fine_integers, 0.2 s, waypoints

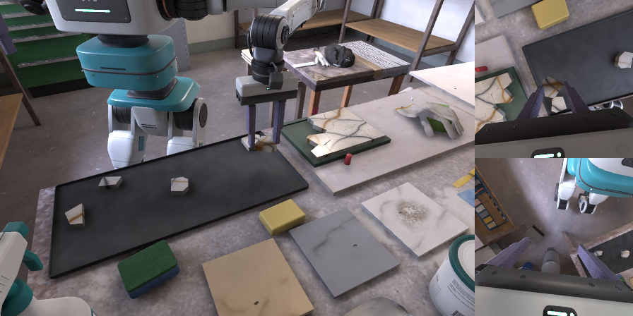R 321 -189 291, 0 0 -100, 0 100 0, 128. L 286 476 80, 1 0 -100, 44 -90 1, 53. Camera 870 540 508, -75 -17 -64, -21 98 -2
32123,-18857,29111,-1,-31403,-11,12800,28600,47579,8025,30558,7157,145,5340

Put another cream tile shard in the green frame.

32152,-18790,29138,-184,-31415,7,12800,23428,52456,7825,29677,10329,-39,4900
